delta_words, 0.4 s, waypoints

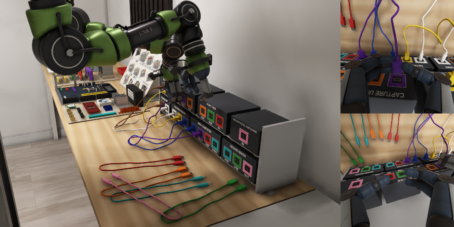R 82 290 893, 6 95 31, -45 -25 86, 27, tips 0 -22 129, 12 22 131, -12 22 131. L 9 383 1125, 9 100 -4, -34 7 94, 14, tips 0 16 128, 12 -15 131, -12 -15 131. Base. Camera 1305, 0 36 93, 100 0 0

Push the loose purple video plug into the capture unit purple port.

R right 0 tipnear 1 open 1t500500500i500500500m500501500 L right 4 up 1 away 1 tipnear 2 cw 1 close 13t500492497i500508496m500508496 B500500500
